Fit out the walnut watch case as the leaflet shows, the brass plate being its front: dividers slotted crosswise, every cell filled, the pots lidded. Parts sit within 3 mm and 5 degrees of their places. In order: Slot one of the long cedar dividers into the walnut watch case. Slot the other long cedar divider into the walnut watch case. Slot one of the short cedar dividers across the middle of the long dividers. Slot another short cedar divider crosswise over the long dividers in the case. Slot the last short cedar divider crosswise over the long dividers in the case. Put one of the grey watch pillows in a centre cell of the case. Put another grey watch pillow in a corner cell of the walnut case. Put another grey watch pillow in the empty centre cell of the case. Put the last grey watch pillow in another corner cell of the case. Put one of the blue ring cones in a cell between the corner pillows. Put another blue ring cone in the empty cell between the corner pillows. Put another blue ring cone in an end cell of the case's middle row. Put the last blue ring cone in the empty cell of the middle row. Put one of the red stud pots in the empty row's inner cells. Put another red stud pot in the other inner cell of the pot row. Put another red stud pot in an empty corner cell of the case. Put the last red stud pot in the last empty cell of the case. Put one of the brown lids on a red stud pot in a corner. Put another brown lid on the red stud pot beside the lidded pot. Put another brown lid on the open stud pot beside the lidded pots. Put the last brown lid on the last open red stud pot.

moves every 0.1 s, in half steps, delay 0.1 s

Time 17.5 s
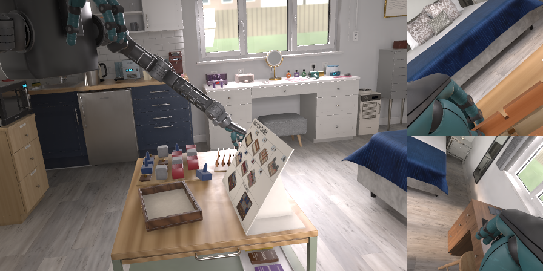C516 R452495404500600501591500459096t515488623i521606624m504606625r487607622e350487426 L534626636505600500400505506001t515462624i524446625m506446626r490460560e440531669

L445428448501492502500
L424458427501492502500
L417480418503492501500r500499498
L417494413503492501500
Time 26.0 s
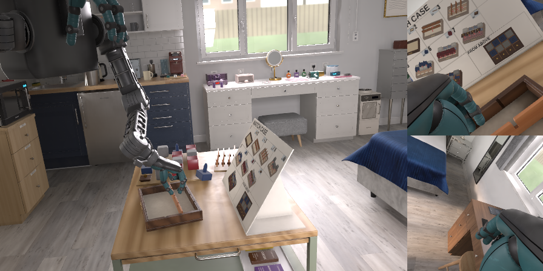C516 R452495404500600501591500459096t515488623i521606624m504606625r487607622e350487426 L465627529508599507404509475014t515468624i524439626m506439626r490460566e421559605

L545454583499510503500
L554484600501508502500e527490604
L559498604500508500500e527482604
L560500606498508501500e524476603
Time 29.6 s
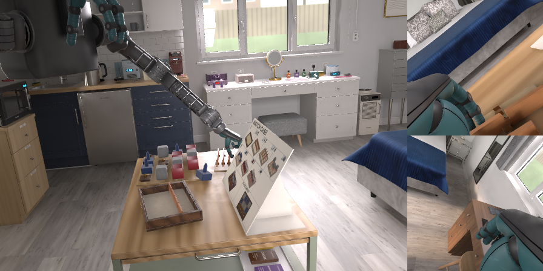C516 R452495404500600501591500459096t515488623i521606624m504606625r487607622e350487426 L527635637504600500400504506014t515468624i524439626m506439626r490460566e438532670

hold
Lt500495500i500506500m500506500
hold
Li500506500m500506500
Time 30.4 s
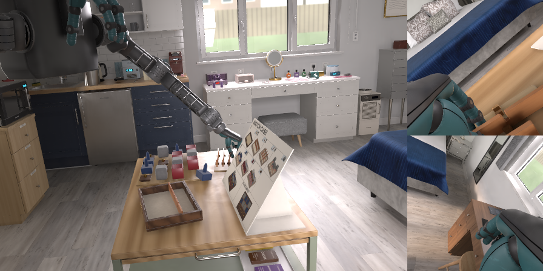C516 R452495404500600501591500459096t515488623i521606624m504606625r487607622e350487426 L527635636504600500400504506002t515464625i525447627m507447627r490460566e438532670

Lt502487495i498504497m499504496r500500497
L500488500
L499462503m500504498r500500497
L497432499t501490496i499505497r500500497
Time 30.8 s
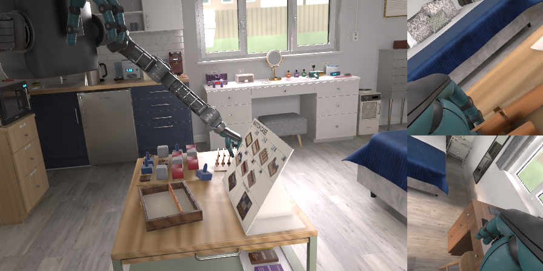C516 R452495404500600501591500459096t515488623i521606624m504606625r487607622e350487426 L527634636504600500400504506001t515461624i524446626m506446625r490460563e438532670

L490408494500496500500e500438550
L471408472501492502500t501491497r500500497
L451424447503490501500
L433454423503492501500
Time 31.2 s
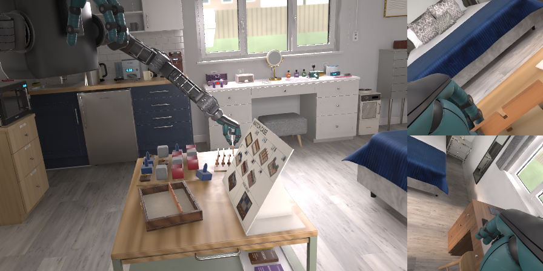C516 R452495404500600501591500459096t515488623i521606624m504606625r487607622e350487426 L524616633505600501400505503001t515462624i524446625m506446625r490459560e437521679

L425480413501492502500r500499497
L424494410501492502500
L424498410501494502500e491536480
L423498408502494499500r500499499e493542474
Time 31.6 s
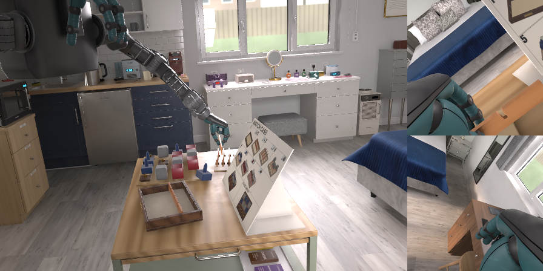C516 R452495404500600501591500459096t515488623i521606624m504606625r487607622e350487426 L509612616504600502400504497001t515462624i524446625m506446625r490459557e435523680

L425498411502494499500e492548468
L423498408503492501500e490556460
L425498409503492501500
L428498405500492500500
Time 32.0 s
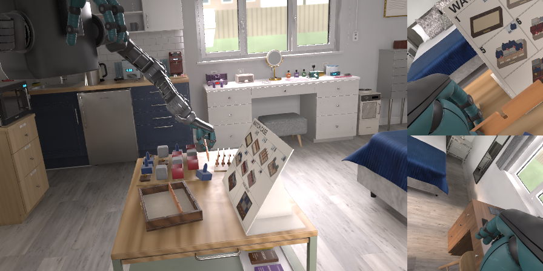C516 R452495404500600501591500459096t515488623i521606624m504606625r487607622e350487426 L493612598504600504400504492001t515462624i524446625m506446625r490458556e433533674

L430498404500494500500
L431498403503494501500e488560427
L437496400503494501500e492556418
L440498398502492499500e490552410
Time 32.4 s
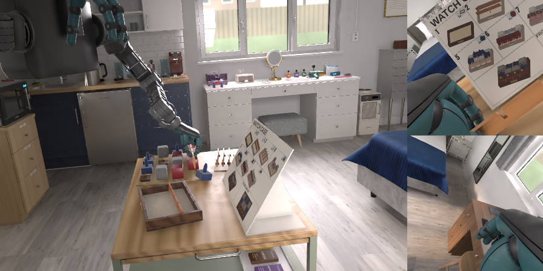C516 R452495404500600501591500459096t515488623i521606624m504606625r487607622e350487426 L479612578504600505401504487001t515462624i524446625m506446625r490458556e430545661

L440498398502492499500e485550406
L444498396502494499500e484544399
L447498394503494501500e484536395
L449498393502494499500e484528390
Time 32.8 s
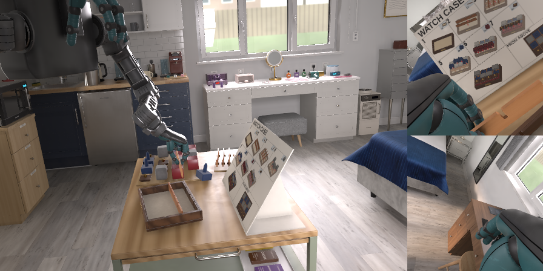C516 R452495404500600501591500459096t515488623i521606624m504606625r487607622e350487426 L467612558504600506402505482001t515462624i524446625m506446625r490458556e427555642

L451498392500492500500e481520390
L452502394500492500500e478514389
L454510398502492499500e476506388
L459524413502494499500
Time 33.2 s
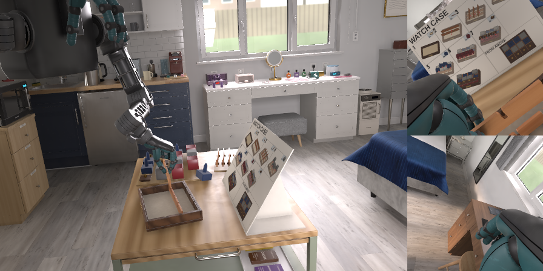C516 R452495404500600501591500459096t515488623i521606624m504606625r487607622e349487426 L457613536503600508403505477001t515462624i524446625m506446625r490458556e423560620

L473542437500494500500
L484554463500494500500
L495554482
L498538492500498500500
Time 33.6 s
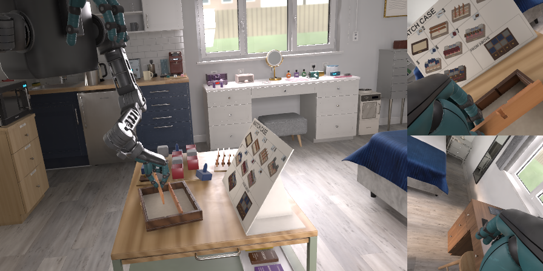C516 R452495404500600501591500459096t515488623i521606624m504606625r487607622e350487426 L452622525503600509404505473001t515462624i524446625m506446625r490458556e418559603

L500520500
hold
hold
hold
L502506495506498503500e516490480
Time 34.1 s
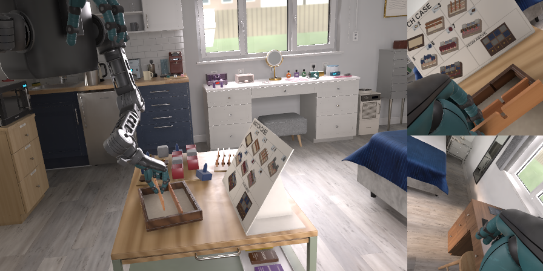C516 R452495404500600501591500459096t515488623i521606624m504606625r487607622e350487426 L451626525503600509404505472001t515462624i524446625m506446625r490458556e416559601

L501512490513498507500e523482463
L504508491512498505500e519484467
hold
hold
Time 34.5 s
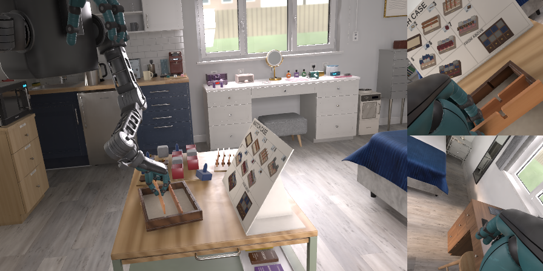C516 R452495404500600501591500459096t515488623i521606624m504606625r487607622e349487426 L452627523500599515404504471001t515462624i524446625m506446625r490458556e419557596

L500500500
hold
L499500498
L498502496e506498494
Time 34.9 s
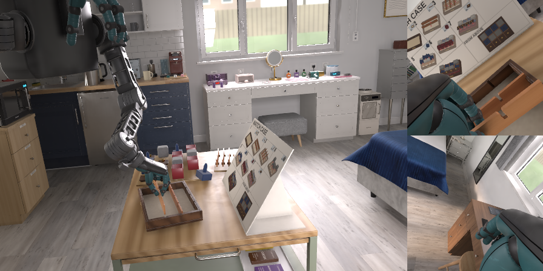C516 R452495404500600501591500459096t515488623i521606624m504606625r487607622e349487426 L451627524499599515404504471001t515462624i524446625m506446625r490458556e420557596

L498506496e511494494
L502510499t502490497i499504499r500499500e512494493
L503512501e511494494
L504512503499498498500e511496494
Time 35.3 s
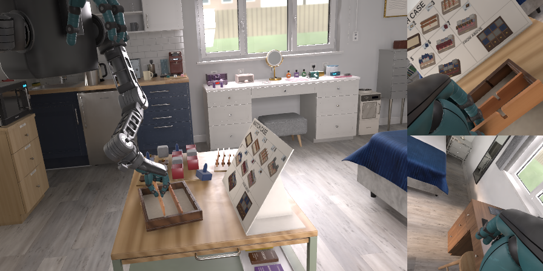C516 R452495404500600501591500459096t515488623i521606624m504606625r487607622e349487426 L451628523500599515404504471001t515462624i524446625m506446625r490458556e421556595

L504508503e509496495
L501504502500498500500e505498497
hold
hold
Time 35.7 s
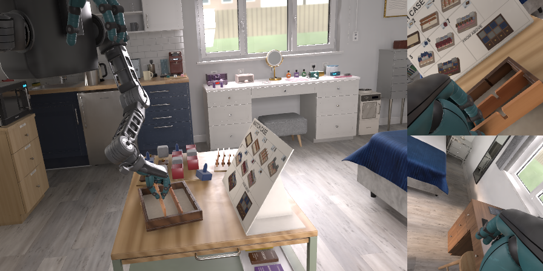C516 R452495404500600501591500459096t515488623i521606624m504606625r487607622e349487426 L452630523500599515405505470001t516462624i524446626m506446625r490457556e423555595

hold
L501500497500500496500
L500502496499502494500e507496496
L498504496497502495500e511496499
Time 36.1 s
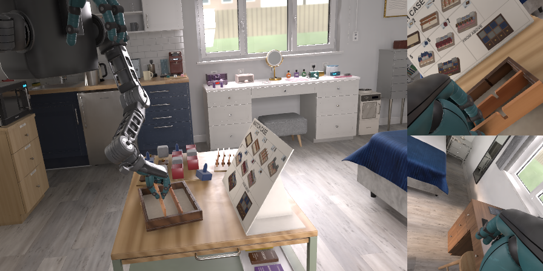C516 R452495404500600501591500459096t515488623i521606624m504606625r487607622e349487426 L452630523501599515405505470001t515462624i524446626m506446625r490457556e423555594

L502506499496500497500e513496502
L499506498496498500500e509496500
L498506496497496499500e507496496
Le504496495
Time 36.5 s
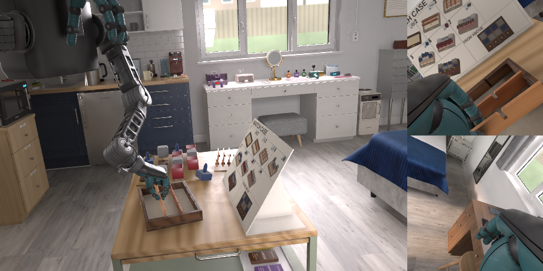C516 R452495404500600501591500459096t515488623i521606624m504606625r487607622e350487426 L452631523503599513405507470001t515462624i524446626m506446625r490457556e425554594

L498502496
hold
hold
L501494497501500502500
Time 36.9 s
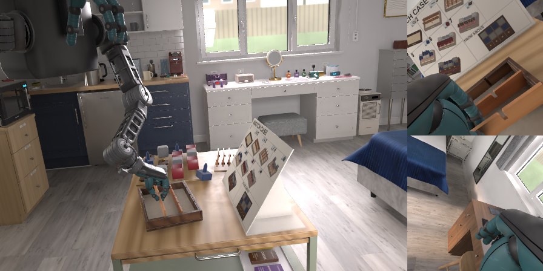C516 R452495404500600501591500459096t515488623i521606624m504606625r487607622e350487426 L451631523504599513405507469001t515462624i524446626m506446625r490457556e425554594

L503490496504500503500e511492496
Le513492495
hold
hold
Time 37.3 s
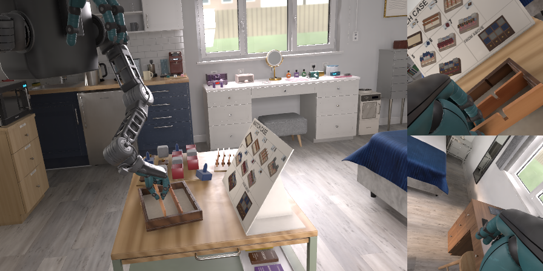C516 R452495404500600501591500459096t515488623i521606624m504606625r487607622e350487426 L452630523503599514405507469001t515462624i524446626m506446625r490457556e427553593

hold
hold
L502500499494502497500
L500502500488502495500e509500516
L500504500
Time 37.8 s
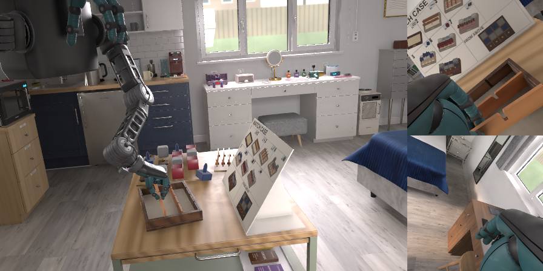C516 R452495404500600501591500459096t515488623i521606624m504606625r487607622e350487426 L452630522503599513405507469001t515462624i524446626m506446625r490457556e427553593

L500506500494500497500
L496506497496498497500
L496506497497496499500e505498497
L498502496e509496495
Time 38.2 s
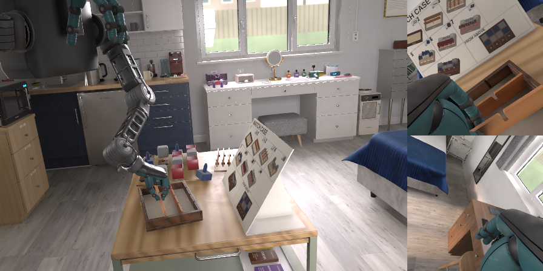C516 R452495404500600501591500459096t515488623i521606624m504606625r487607622e349487426 L452631523506599508405508469001t515462624i524446626m506446625r490457556e428553595

Lt504490496i499505498
hold
hold
hold
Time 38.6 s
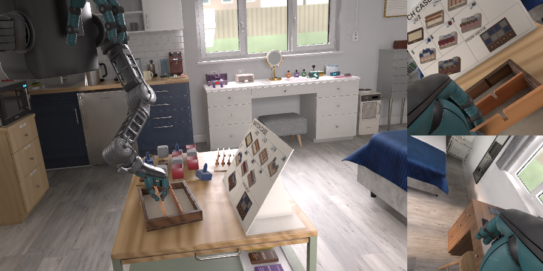C516 R452495404500600501591500459096t515488623i521606624m504606625r487607622e350487426 L451632523506600508406508467001t515462624i524446625m506446625r490457556e429553595

L504494498500500504500
L505488497501500511500
hold
L504494498
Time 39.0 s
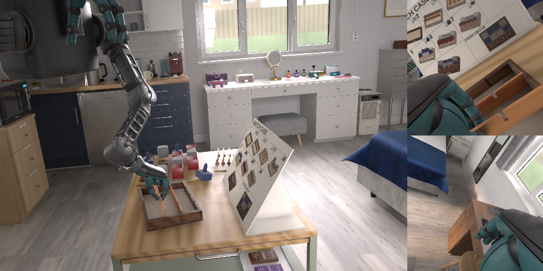C516 R452495404500600501591500459096t515488623i521606624m504606625r487607622e350487426 L452631523502600508406505467001t515462624i524446625m506446625r490457556e430553595

hold
hold
hold
L497502499493500492500
